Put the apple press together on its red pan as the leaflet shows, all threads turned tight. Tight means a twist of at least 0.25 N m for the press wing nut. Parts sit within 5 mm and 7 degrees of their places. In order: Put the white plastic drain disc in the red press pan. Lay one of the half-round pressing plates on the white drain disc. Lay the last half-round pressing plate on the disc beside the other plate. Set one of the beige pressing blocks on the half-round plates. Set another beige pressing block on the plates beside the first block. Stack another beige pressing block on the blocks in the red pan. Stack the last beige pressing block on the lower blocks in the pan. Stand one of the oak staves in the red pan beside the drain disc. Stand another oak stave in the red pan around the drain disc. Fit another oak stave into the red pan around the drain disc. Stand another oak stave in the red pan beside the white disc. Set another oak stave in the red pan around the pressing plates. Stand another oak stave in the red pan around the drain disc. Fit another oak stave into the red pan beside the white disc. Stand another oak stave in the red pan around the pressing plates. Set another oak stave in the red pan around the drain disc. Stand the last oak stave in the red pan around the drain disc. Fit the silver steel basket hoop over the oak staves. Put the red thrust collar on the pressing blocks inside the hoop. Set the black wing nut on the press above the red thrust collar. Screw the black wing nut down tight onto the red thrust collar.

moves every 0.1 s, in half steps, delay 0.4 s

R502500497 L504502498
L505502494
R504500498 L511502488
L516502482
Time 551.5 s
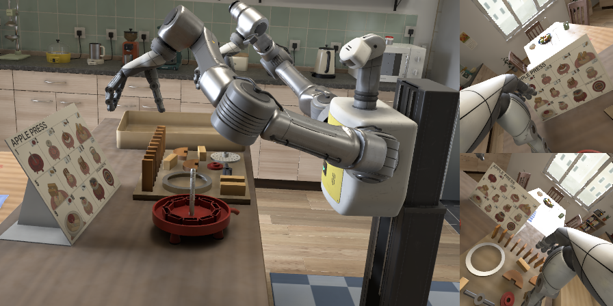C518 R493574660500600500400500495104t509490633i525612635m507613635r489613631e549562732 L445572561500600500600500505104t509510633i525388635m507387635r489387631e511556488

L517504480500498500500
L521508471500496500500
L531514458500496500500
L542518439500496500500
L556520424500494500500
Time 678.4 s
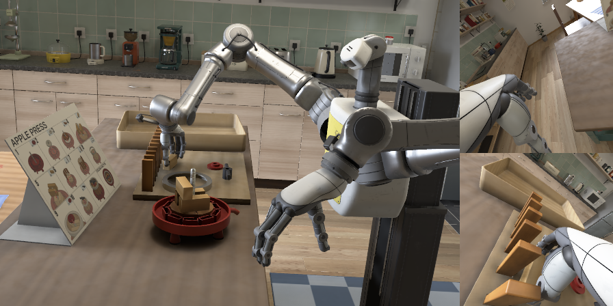C518 R455643669500600500524500597075t511505634i525597635m507597636r489593631e510542683 L532603443500600500592500538104t509510633i525388635m506387635r489387631e646552462

Rt501523498i499484499m499490499r500498500
Rt501523498
R501494498t501523498
R501482498t501524498i499485500m500491499
R503464492t501524498
R507450483502498501500t501524498
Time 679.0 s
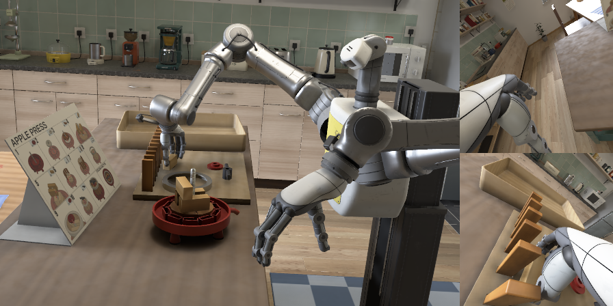C518 R455643669500600500524500597072t511507634i525595635m507596635r489590631e510542683 L532603443500600500592500538104t509510633i525388635m506387635r489387631e646552462

R513446465502492501500t501524498
R521450441500484500500t501524498e512462474
R529458417500478500500t501524498e509462462
R534462401500476500500t501524498e506464452
R536464395501476498500t501524498
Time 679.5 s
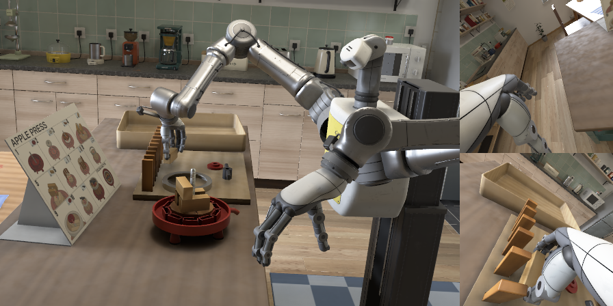C518 R455633666499600500522500598072t511507634i525595635m507596635r489590631e513537683 L532603443500600500592500538104t509510633i525388635m506387635r489387631e646552462

R534462393500476497500t501524498
R535464392498478499500t501524498
R537464393498478499500t501524498
R538464391500480500500t501524498
R537464390500480500500t501524498e508474429
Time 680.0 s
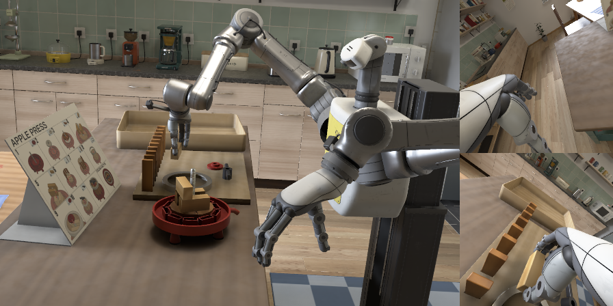C518 R463623642500600500501500600072t511507634i525595635m507596635r489590631e515528671 L532603443500600500592500538104t509510633i525388635m506387635r489387631e645552462

R535464392498482499500t501524498e510476426
R535464392498484499500t501524498
R536464395498486499500t500524498
R536464395498486499500t500524498
R534464393498488499500t500524498
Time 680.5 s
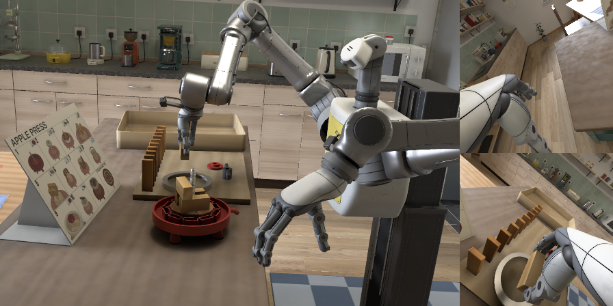C518 R471614617499600501485499599072t511507634i525595635m507596635r489590631e516522658 L532603443500600500592500538104t509510633i525388635m506387635r489387631e645552462

R536464395498488499500t500524498e521488418
R536466395498490499500t500524498e539480407
R535468399500492500500t500524498e541486408
R532484407500494500500t500524498e527502420
R527510420498494499500t500524498
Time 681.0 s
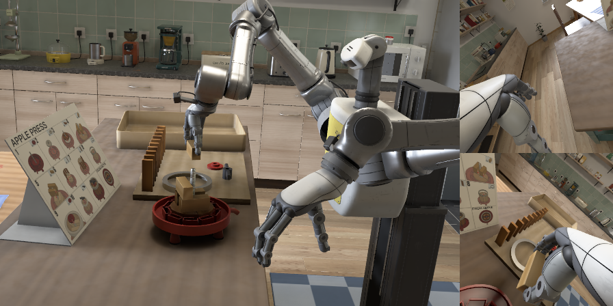C518 R481604587500600500472500596072t511507634i525595635m507596635r489590631e521517635 L532603443500600500592500538104t509510633i525388635m506387635r489387631e645552461

R520536440t500524498
R514550461499498502500t500524498
R509550477t500524498
R506542492t500524498
R504534498t500524498
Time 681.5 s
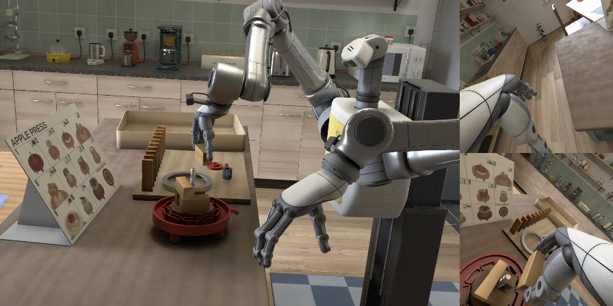C518 R488603564501600501467500594072t511507634i525595635m507596635r489590631e527518615 L532603442500600500592500538104t509510633i525388635m506387635r489387631e645552461

R503530502t500524498e480516503
R503530502t500524498e479518505
R500530503t500524498
R503524502t500524498m500491500
R503510502t500524498
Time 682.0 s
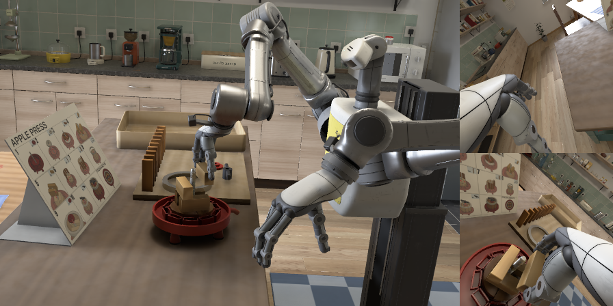C518 R489613561500600501466499594072t511507634i525595635m507596635r489590631e524523610 L532603442500600500592500538104t509510633i525388635m506387635r489387631e645552461

Rt500524498
Rt500524498
Rt500524498
Rt500524498
Rt500524498
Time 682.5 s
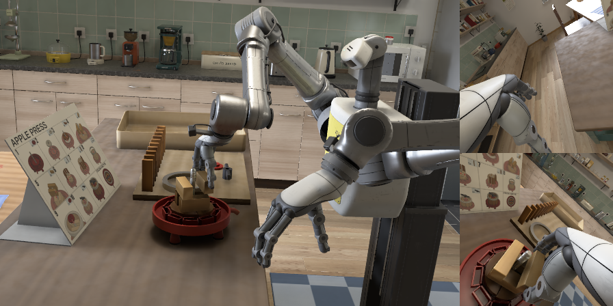C518 R489618561500600500466500594072t511507634i525595635m507596636r489590631e522525609 L532603442500600500592500538104t509510633i525388635m506387635r489387631e645552461

R502502504t500524498
R501502506t500524498
Rt500524498
Rt500524498
Rt500524498
Rt500524498
R497502498t500524498
R492506497500500497500t500524498
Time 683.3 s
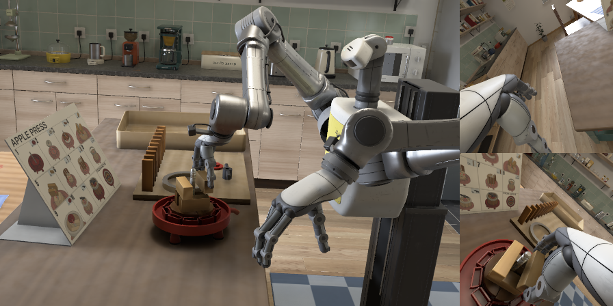C518 R489618562500600500466500594072t511507634i525595635m507596636r489590631e522525610 L532603442500600500592500538104t509510633i525388635m506387635r489387631e645552461

R490512497t500524498
R491516498t500524498e480522503
R496516499t500524498e482520501
R502512501t500524498
R503508502t500524498
Rt500524498
Rt500524498
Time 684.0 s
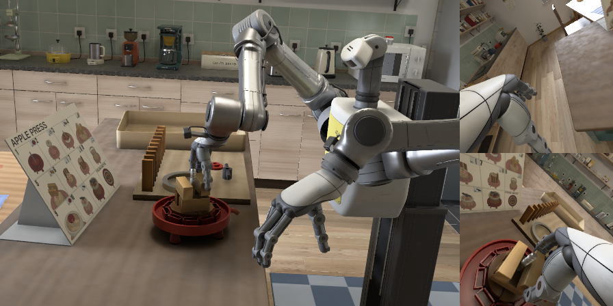C518 R487620561501600500466500594072t511507634i525595635m507596636r489590631e520528609 L532603442500600500592500538104t509510633i525388635m506387635r489387631e645552461

R502502501t500524498
Rt500518499i499489500m500493499
Rt500506500i500496500m500498500
Rt500499500i500501500m500501500
Rr500501500
Ri500501500m500501500r500502500
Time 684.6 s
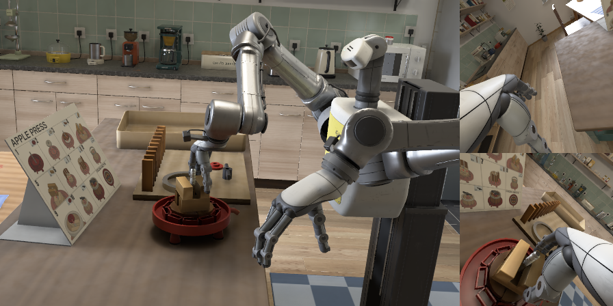C518 R487621561501600500466500594074t511506634i525596635m507596636r489590631e518529609 L532603442500600500592500538104t509510633i525388635m506387635r489387631e645552461

Rt500499500i500501500m500501500
Rt500498500i500503500m500503500r500504500
Rt499493500i500506500m500506500r500509500
Rt499494500r500512500
Rm499503500
R502500501
R502488501
R502476501i499500500
R503470502
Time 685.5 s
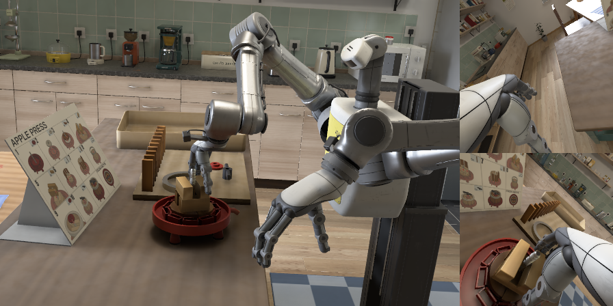C518 R487621560501600500466500594089t510498634i525603635m507603636r489602632e518529609 L532603442500600500592500538104t509510633i525388635m506387635r489387631e645552461

R503474502t500501500
R503484502
hold
hold
hold
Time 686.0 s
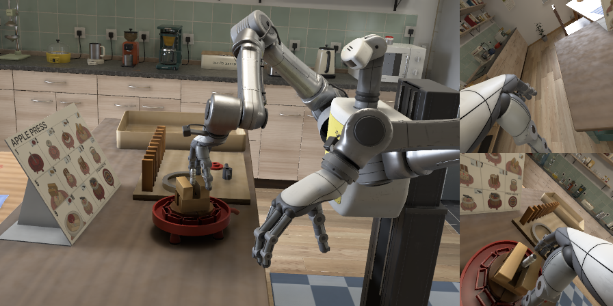C518 R487616560501600500466500594089t510498634i525603635m506604636r489604631e520527611 L532603442500600500592500538104t509510633i525388635m506387635r489387631e645552461

Rt500499500i500501500
Rt500498500i501503501m500502500r499492500
Rt499495500i501504501m500504500r498464491
Rt499493500i501506500m500507500r499444466
Rt499494499i500505499m500507500r501454448
Rr501481456
Rr501497476
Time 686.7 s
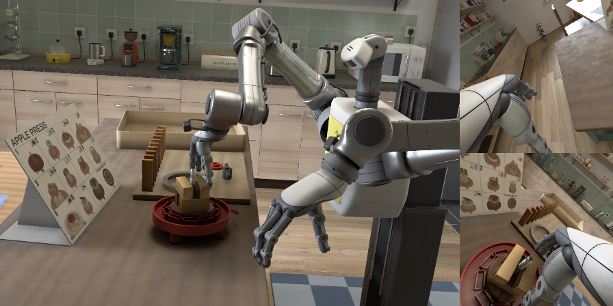C518 R487615560501600500466500594092t510497634i525606636m506605636r488597631e520527611 L532603442500600500592500538104t509510633i525388635m506387635r489387631e645552461

hold
Rr501499496
R500494503t501506501i500497501m500497500
R502484504t501509501i500494501m500493500r500500499e511488498
R499472514500502500500t502511500i500491500m500490499e526472502
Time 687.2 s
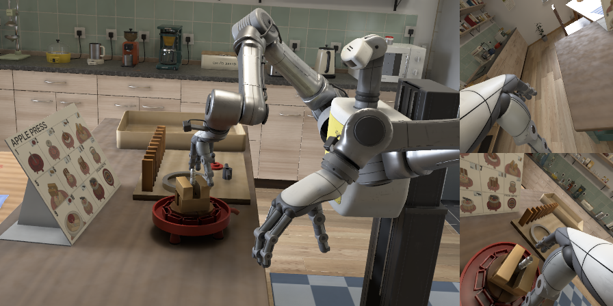C518 R487615560501600500466500594104t509490633i525612635m506612636r489544574e520527611 L532603442500600500592500538104t509510633i525388635m506387635r489387631e645552461

R493462530t502510500i500491499m500490499e525466516
R485464554500504500500t502510500i500491499m500490500
R477476582500504500500t502510500i500491500m500490500
R472492601500506500500t502511500i500490500m500489500
R469500609500506500500t502511500i500490500m500489500
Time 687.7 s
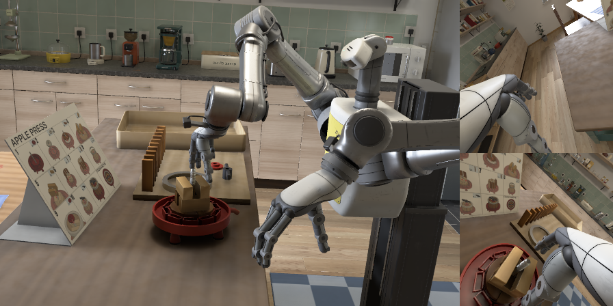C518 R486611562501600500467500594086t511501634i525603636m506603635r489543571e524522612 L532603442500600500592500538104t509510633i525388635m506387635r489387631e645552461

R468502611502506501500t502510500i500490500m500489500
R468502611502506501500t501509500i500490500m500490500e495490581
R471502610502508501500t501508500i500489500m500490500e498492580
R471504610502508501500t501508500i500489500m500490500e497496582
R469504609502506501500t500502500i500496500m501500500e498500580
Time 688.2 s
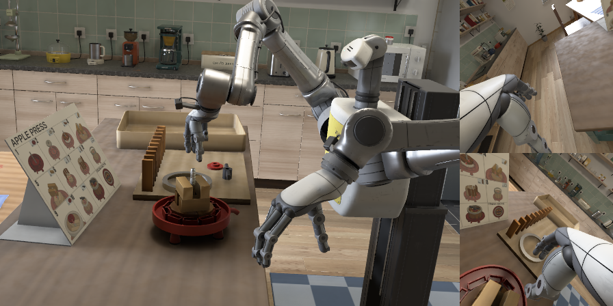C518 R480607582501600500471501596056t513516634i525589635m506588635r489543571e522517628 L532603442500600500592500538104t509510633i525388635m506387635r489387631e645552461

R468504611500506500500t500506499i500497499m500497499r500500499e501504580
R468504611500508500500t500499500i500499500m500498500r501500500e499516589
R469502612502508501500t500502500i500496500m500496500r500500501e499520589
R469504612502506501500t500502501m500496501r500500501
R469504609502506501500
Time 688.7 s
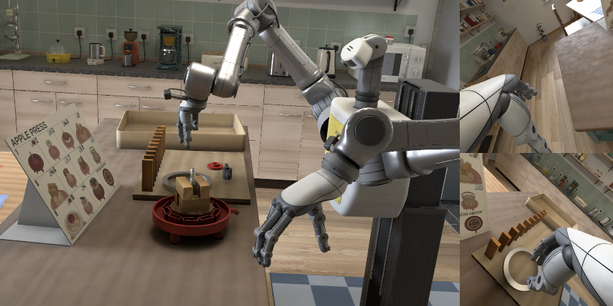C518 R471607613501600500477500597030t515528634i525574635m507575635r489543571e521516654 L532603442500600500592500538104t509510633i525388635m506387635r489387631e645552461

R470504607502506501500t501509498i500496499m500495498r500500498
R469502606502506501500t500501500i501500500m500499500r500500499
R469502609500508503500m500501500
R469502609500508503500i500501501r500500501
R467502608502506501500e507540568
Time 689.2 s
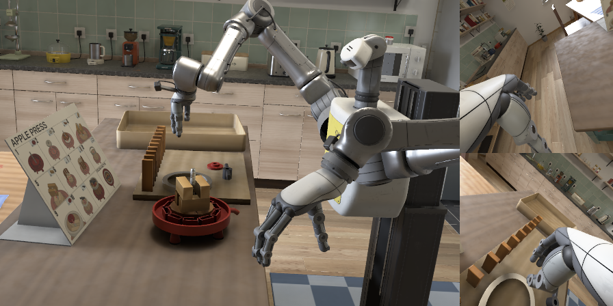C518 R462608642501600499483501598021t515532634i525569635m507569636r489543572e523521676 L532603443500600500592500538104t509510633i525388635m506387635r489387631e645552462

R467504608502506501500e504548568
R467504608503506502500
R467502608502506504500
R469500606500506503500e504542545
R470502605500508503500e502542541
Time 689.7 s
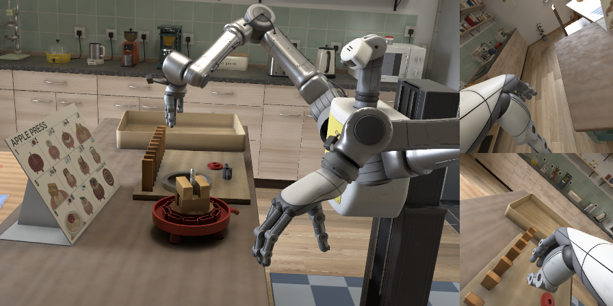C518 R453608670501600499488501599021t516532634i526569636m507569635r489543571e526530695 L532603443500600500592500538104t509510633i525388635m506387635r489387631e645552462

R473506597502506501500
R475510584502504501500
R482518561
R488526536502502504500
R494526518e489520504
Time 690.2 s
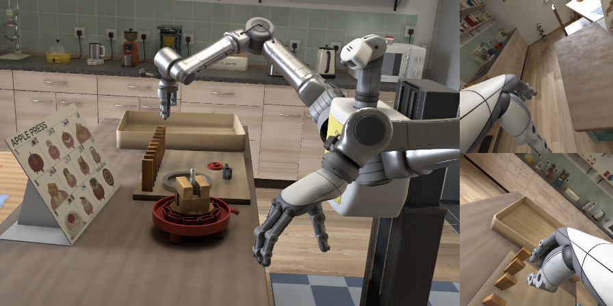C518 R445609698501600499494501600021t516532634i526569636m507569635r489543571e528539706 L532603443500600500592500538104t509510633i525388635m506387635r489387631e645552462

R498522506e491522506
R501514498e492518504
R502506497500500500500
hold
R502500497
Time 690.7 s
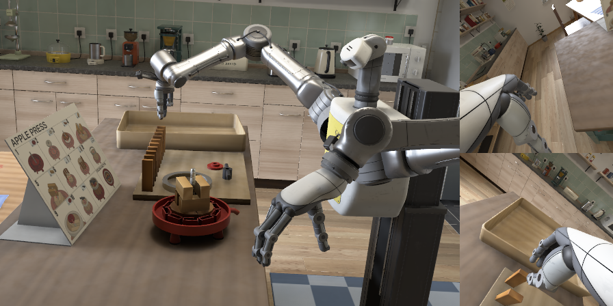C518 R441615711500600500496500600021t516532634i526569636m507569635r489543571e527545709 L532603443500600500592500538104t509510633i525388635m506387635r489387631e645552462

hold
hold
hold
R504500495
hold
hold
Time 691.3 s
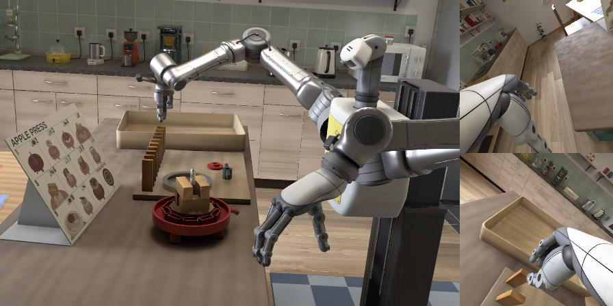C518 R441616711500600500496500600021t516532634i526569636m507569635r489543571e527546710 L532603443500600500592500538104t509510633i525388635m506387635r489387631e645552462

hold
R502510497
R502520497
R502532497
R501536498
R501530498
R503522500
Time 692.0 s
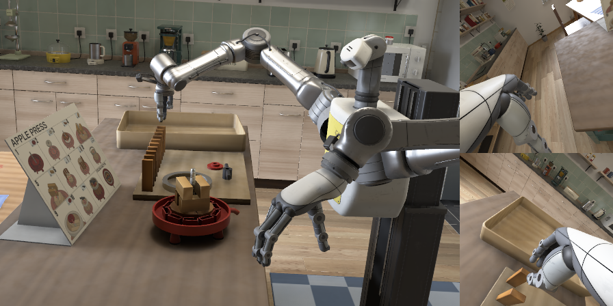C518 R441617710500600500496500600021t516532634i526569636m507569635r489543571e526547710 L532603443500600500592500538104t509510633i525388635m506387635r489387631e645552462

R504512498
hold
hold
hold
Rt501504500i500496500m500497500
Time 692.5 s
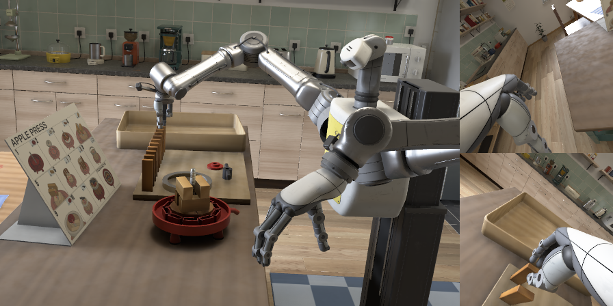C518 R441624710500600500496500600021t516532634i526569636m507569635r489543571e525549710 L532603443500600500592500538104t509510633i525388635m506387635r489387631e645552462

Rt501506500i500494500m500496500
Ri500494500m500496500
Rt501505500i500494500m500495500
Rt501504500i500494500m500495500
Rt500499500i500499499m500495500
Rt501505498i499496498m500499499
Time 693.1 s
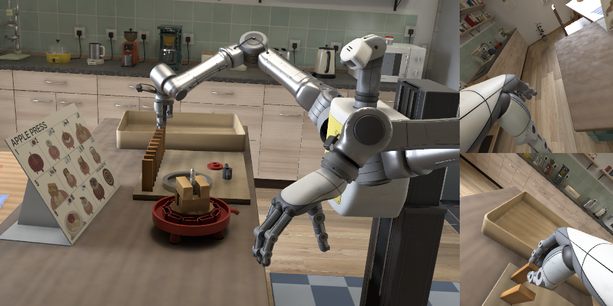C518 R441625710500600500496500600012t516537634i526564636m507566635r489543571e525549710 L532603443500600500592500538104t509510633i525388635m506387635r489387631e645552462

Rt502514495i498493497m500497497r500500498
Rt503522492i498490496m500494496r500500497
Rt502523492i498488496m499491496r500500497
Rt502522492r500500497
Rt502521492r500500497
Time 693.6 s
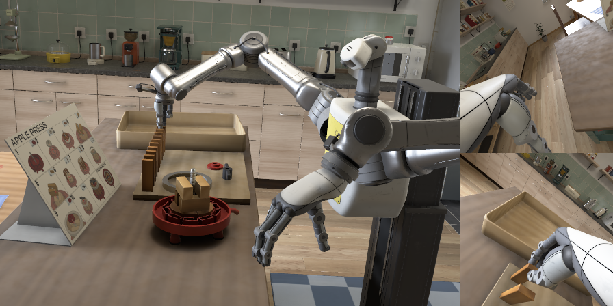C518 R441625710500600500496500600008t516537634i526561635m507562635r489543571e525549710 L532603443500600500592500538104t509510633i525388635m506387635r489387631e645552462

R502494497t502521492i497487495r500500497
R502482497t502521492r500500497
R501464498t502521492r500501497
R503444500t502521492r500501497
R504426498t502521492e508470489
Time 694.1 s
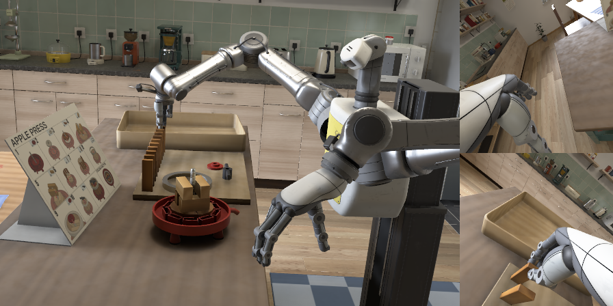C518 R441624710500600500496500600006t517539634i527561636m506562635r489544566e525549710 L532603443500600500592500538104t509510633i525388635m506387635r489387631e645552462

R504408498t502521492r500501498e509464484
R503398492500496500500t502521492e511464486
R504392485501488498500t502521492r500501499e512466487
R508398466503478500500t502521492r500501499e515464486
R512410440502470501500t502521492e516464485
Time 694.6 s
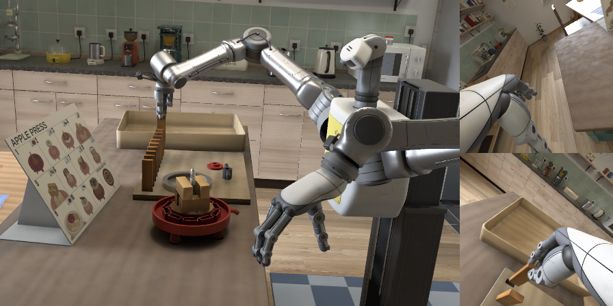C518 R441609710500600500496500600005t517539634i527561636m506562635r489545562e528543709 L532603443500600500592500538104t509510633i525388635m506387635r489387631e645552462

R516430415500466500500t502521492
R516454397500464500500t502521492
R517476390501462498500t502521492
R516492387501462498500t502521492e495480479
R517502386500462500500t502521492e492480477
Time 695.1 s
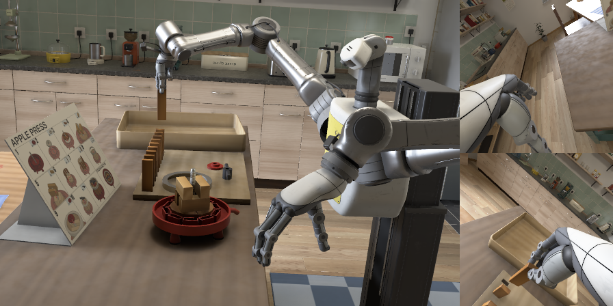C518 R443585699499600500476500597005t517539634i527561636m506562635r489546560e534535708 L532603443500600500592500538104t509510633i525388635m506387635r489387631e645552462

R520508383499462502500t502521492e491484476
R520512383498462499500t502521492e486488472
R518512384498462499500t502521492e481488469
R518510384498462499500t502521492e479488467
R518510384499462502500t502521492e477488463
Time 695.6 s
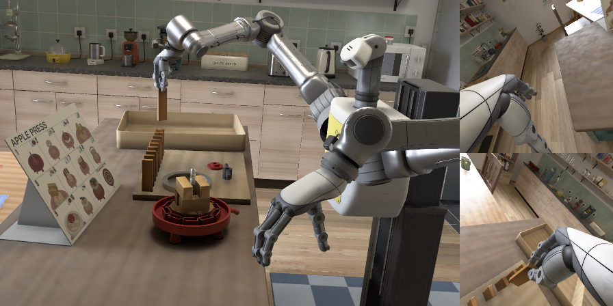C518 R447582671499600501445498584005t517539634i527561636m506562635r489546560e534530703 L532603443500600500592500538104t509510633i525388635m506387635r489387631e645552461

R518512384500462500500t502521492e477490461
R520510383498462499500t502521492e474490458
R518512384498462499500t502521492e473492455
R517512383497462500500t502521492e473492453
R517512383497462500500t501521492
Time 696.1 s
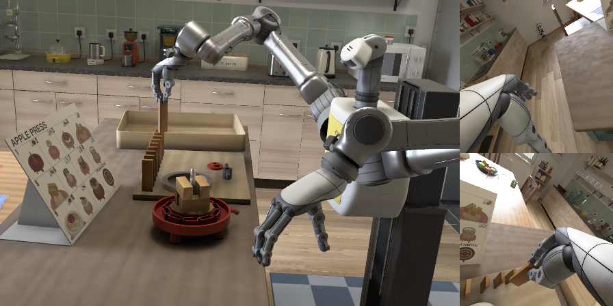C518 R451584641499600502420498561005t517539634i527561636m506562635r489546560e529527695 L532603443500600500592500538104t509510633i525388635m506387635r489387631e645552461

R518510384497462500500t501521492
R518512384499462502500t501521492
R518512384499462502500t501521492e471500441
R518512384497462500500t501521492e472500440
R518510384497462500500t501521492e472504440
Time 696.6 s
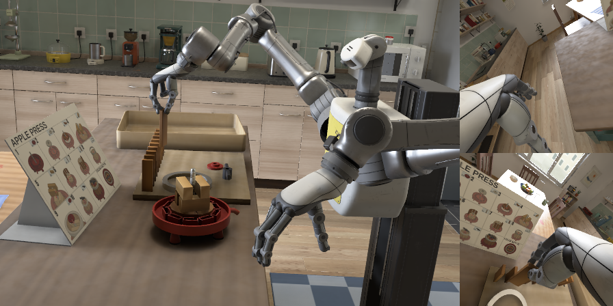C518 R455587612499600501405498531005t517539634i527561636m506562635r489546560e522525683 L532603443500600500592500538104t509510633i525388635m506387635r489387631e645552461

R518512384497462500500t501521492e471510439
R517512386497462500500t501521492e470512436
R516512387497462500500t501521492e473514435
R517512390497464500500t501521492
R515516402499470502500t501521492
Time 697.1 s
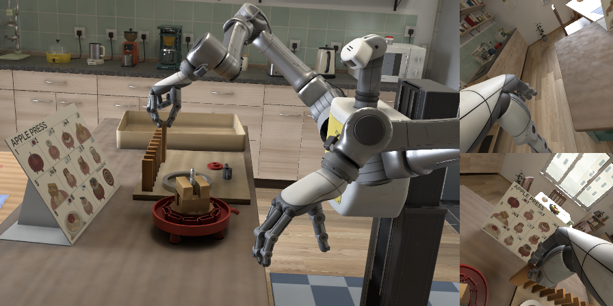C518 R460589583498600501400498498005t517539634i527561636m506562635r489546560e515525667 L532603443500600500592500538104t509510633i525388635m506387635r489387631e645552462

R512520420499476502500t501521492
R510524443497486500500t501521492
R507526468497494500500t501521492
R504528485t501521492
R502528497498498499500t501521492
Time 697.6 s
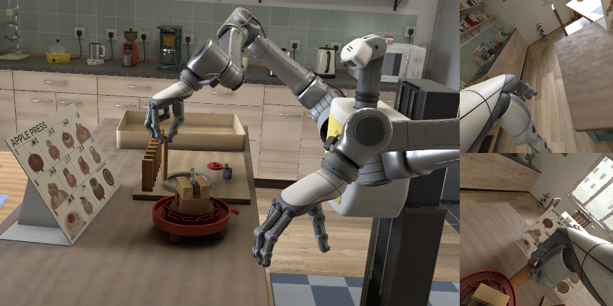C518 R463592557497600501405498469005t517539634i527561636m506562635r489546560e510529651 L532603442500600500592500538104t509510633i525388635m506387635r489387631e645552462

R502522501t501521492e496506499
R502512501t501521492i496487495
R503504500499500502500t501521492
Rt501521492
Rt501521492m500492496
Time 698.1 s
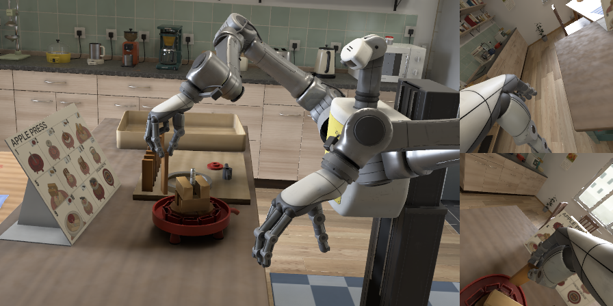C518 R464599552498600500406498466005t517539634i527561636m506562635r489546560e507532648 L532603442500600500592500538104t509510633i525388635m506387635r489387631e645552462

R503506502t501521492
R505514504500502500500t501521492
R508524506t501521492
R511534506498502499500t501521492
R509538504t500521492
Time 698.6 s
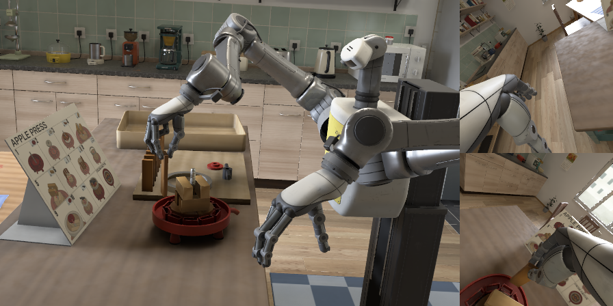C518 R464599552498600499406497466005t517539634i525561636m507561635r489546560e507532648 L532603442500600500592500538104t509510633i525388635m506387635r489387631e645552462

R505534504t500521492
R504528501t500521492
R504520501t500521492
R504516501t500521492
R502514501t500521492
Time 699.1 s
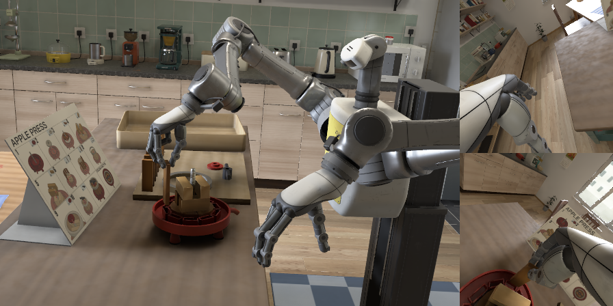C518 R465607553498600498405498467005t517539634i525561636m507561635r489546560e505536649 L532603442500600500592500538104t509510633i525388635m506387635r489387631e645552462

R502518501t500521492i498487495
R502522501t500521492e496506495
R503524500t500521492
R503522500t500521492
R502516501t500521492
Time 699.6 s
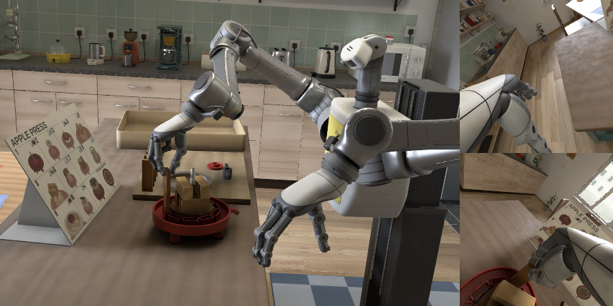C518 R466611553498600498406498467005t517539634i525561636m507561635r489546560e503538649 L532603442500600500592500538104t509510633i525388635m506387635r489387631e645552462

R502508501t500521492
Rt500521492
Rt500521492
Rt500521492
Rt500511497i499493498m500496499
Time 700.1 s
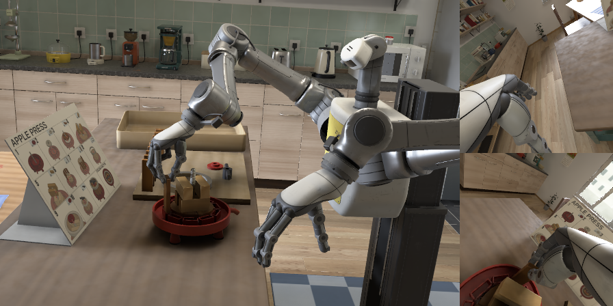C518 R466615553498600498406498467005t517539634i526561636m507561635r489546560e502540648 L532603442500600500592500538104t509510633i525388635m506387635r489387631e645552462

Rt500499500i500499500m500499500
Ri500501500m500501500
hold
Rt500500499i500501500m500501500
Ri500501500m500501500
Rt500497500i499504500m500504500
hold
Ri500504500m500502500r500499502
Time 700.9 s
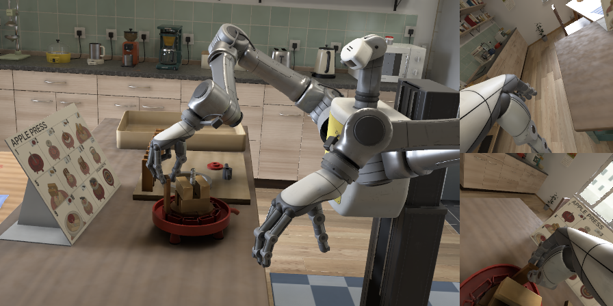C518 R466616553498600498406498467010t516537634i526563636m507563635r489546560e502540648 L532603442500600500592500538104t509510633i525388635m506387635r489387631e645552461

Rr500499506
R502496501i500501499r500497507
R502484501r500498507
R502468504r500499505
R501452506500498500500
R496448519500488500500r500500502
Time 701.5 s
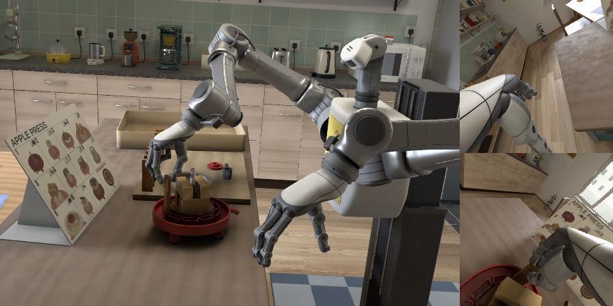C518 R466616553498600498406498467016t516534634i525567636m507567635r489545564e502540648 L532603442500600500592500538104t509510633i525388635m506387635r489387631e645552462

R490456537501476498500e515484554
R482472554501468498500e510496570
R479490559500464500500m500501500e506510576
R479502559500462500500
R480510557500462500500
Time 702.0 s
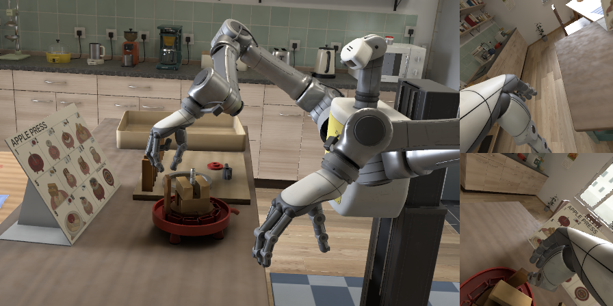C518 R465606555498600498407498462016t516534634i525567635m507566635r489543571e505536655 L532603442500600500592500538104t509510633i525388635m506387635r489387631e645552462

R480510557500462500500
R480510557501462498500
R480508557501462498500
R483508557500462500500
R483510557500462500500
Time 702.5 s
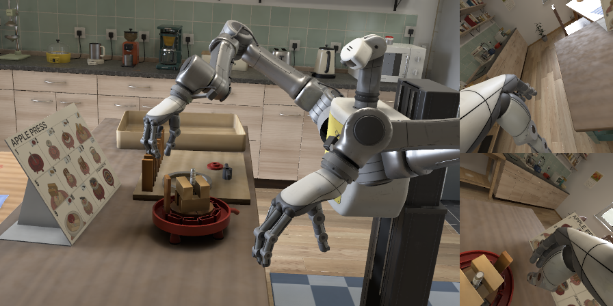C518 R459604570499600499425498434017t516534634i525567635m507567635r489543571e506541674 L532603443500600500592500538104t509510633i525388635m506387635r489387631e645552462

R480510557500460500500
R480510557503460500500
R481510556503462500500e493538522
R481510556503462500500e493538517
R481510556500460500500e489542512
